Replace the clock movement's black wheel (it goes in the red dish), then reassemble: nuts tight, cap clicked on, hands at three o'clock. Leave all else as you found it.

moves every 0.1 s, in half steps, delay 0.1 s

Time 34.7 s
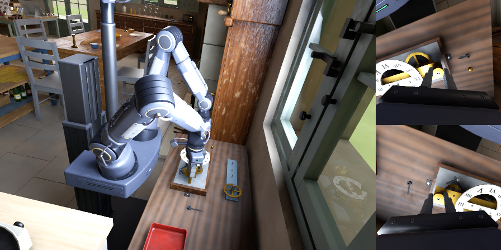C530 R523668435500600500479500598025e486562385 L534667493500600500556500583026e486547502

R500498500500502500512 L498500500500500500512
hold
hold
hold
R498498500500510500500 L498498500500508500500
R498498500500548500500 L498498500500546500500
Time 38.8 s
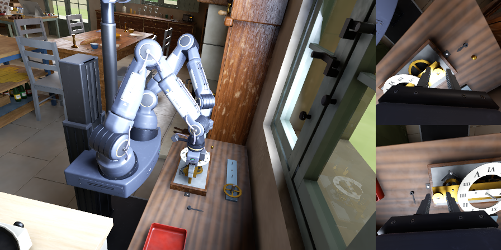C530 R523667435500600500519500598037e472554457 L534668493500600500584500555038e508560548

R498500498500500500462e501504506 L498498498502498500462
R498500500500492500500e500506512 L498498498502492500500
R498498500500452500500e501498496 L498498498500454500500
R498498498500410500500 L498498500500410500500
R498498498502388500500 L498498498500388500500
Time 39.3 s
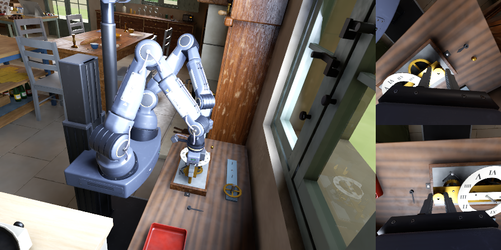C530 R523668435500600500497500600026e472553455 L534667493500600500570500572026e507558546

R498498498502384500500 L498498500500384500500
R498498500500384500500e507480431 L498498500500384500500
R498498500500384500500 L498498500502384500500
R498498500500384500500 L498498500502384500500
R498498500502384500500 L498498500502382500500
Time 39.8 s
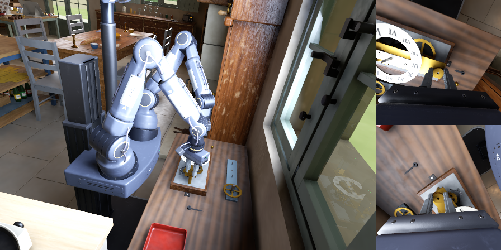C530 R523668435500600499408500539026e474548438 L534667493500600500464500593026e504555541

R498498500502384500500 L498498500502382500500
R498498500500384500500 L498498500500384500500
R496498501500384500500 L498498500500382500500
R496498501500384500500 L498498500500382500500
R496498501500384502500 L498498500500384500500
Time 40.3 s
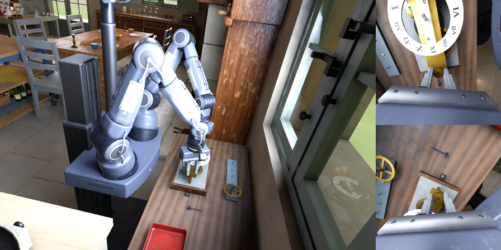C530 R523668435501600500414500449026e476547425 L534667493500600500403500526026e501552536

R496498501500382502500 L498498500500384500500
R496498501500382500500 L498498500500382500500
R496498501500386500500 L498498500500384500500
R496498501500386500500 L498498500500384500500
R496498499500384500500 L498498500500384500500
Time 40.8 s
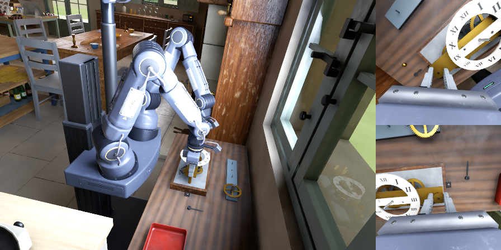C530 R523667435501600500501500400026e478548414 L534667493500600500429500430026e498549530

R496498499500384500500 L498498500500384500500
R496498499498382500500 L498498500500382500500
R496498499498384500500 L496498501500384500500
R496498499498382500500 L496498501500382500500
R498498498500382500500 L496498501500382500500
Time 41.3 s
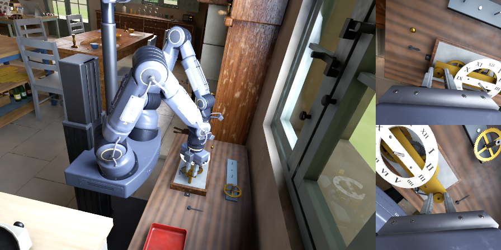C530 R523667435500600500587500451026e480551405 L534667493500600500525500403026e495548523

R498498498500386500500 L498498500500384500500
R498498498500384500500 L498498500500382500500
R498498498500384498500 L498498500500384500500
R498498498500384498500 L498498500500384500500
R498498498500382498500 L498498500500382500500
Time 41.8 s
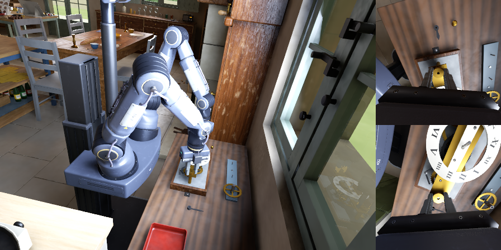C530 R523667435500600500587500550026e482554398 L534667493500600500596500472026e492546515

R498498498500382498500 L498498498500382500500
R498498498500382498500e506510478 L498500500500382500500
R498498498500384500500 L498500500500384500500
R498498500500390500500 L498500500500390500500e479504445
R498498500500430500500 L498498500500430500500
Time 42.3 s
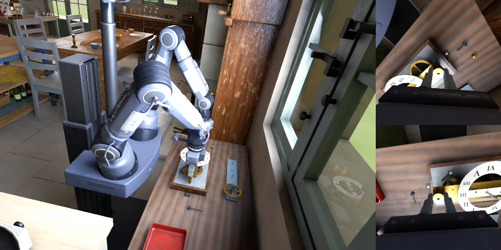C530 R523667435500600500501500600026e484557392 L534667493500600500573500569026e487546504

R498498500500470500500
L498498500500496500500
hold
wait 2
R498498500500502500512 L498498500500500500512
R498498500500508500500 L498500500502508500500
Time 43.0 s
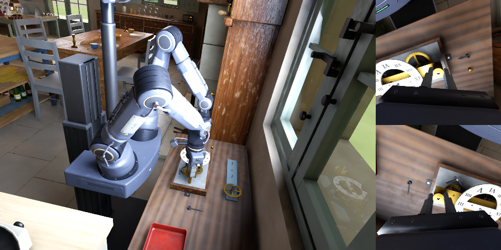C530 R523667435500600500479500598026e484558391 L534667493500600500556500583026e486547502

R498498500500546500500 L498500500500548500500
R498498500500588500500 L498500500500590500500
R500498500500612500500 L498498500500612500500
R498498500500618500500 L498498500500618500500
R498498500500618500500 L500498500500616500500
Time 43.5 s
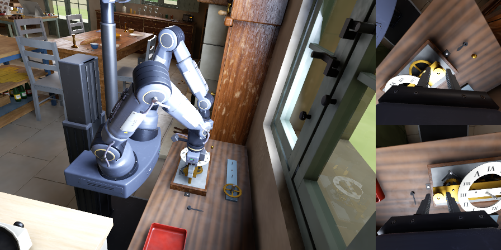C530 R523667435500600500540500592038e482555395 L534667493500600500594500535038e489546510

R498500500500620500500 L500498502500618500500
R500500500500616500500 L498498500500616500500
R498498500500618500500 L498498500500618500500
R498498500500616500500 L498500500500616500500
R498498500500616500500 L498500500500616500500
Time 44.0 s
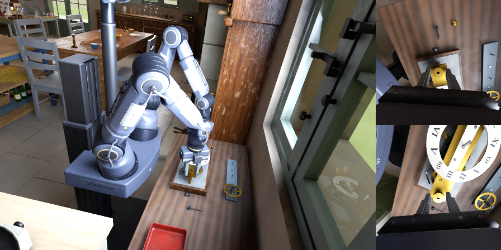C530 R523667435500600500599500511038e480552402 L534667493500600500577500436038e493547519

R498500500500618500500 L498500500500618500500
R498498500500618500500 L498498500500618500500
R498498500500618500500 L498498500500616500500
R498498500500616500500e493490538 L498498500500616500500
R498500500500618500500 L498500500500618502500
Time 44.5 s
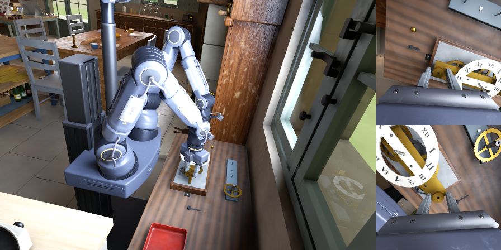C530 R523667435500600500551500414038e478549411 L534667493500600500474500404038e496548527

R498500500500616500500 L498500500500616502500
R498500500500620500500 L498500500500618500500
R498498500500618500500 L498498500500618500500
R498498500500616500500 L498498500500618500500
R498500500500616500500 L498498500500616500500
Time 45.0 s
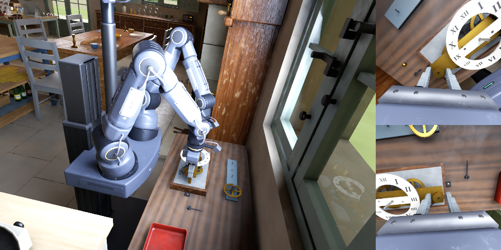C530 R523667435500600500460500408038e476547420 L534667493500600500407500464038e500551533

R498500500500616500500 L498500500500616500500
R498498500500618500500 L498500500500618500500
R498498500500616500500 L498498498500618500500
R498500498500616500500 L498498498500616500500
R498500498500618498500 L498498500500618500500
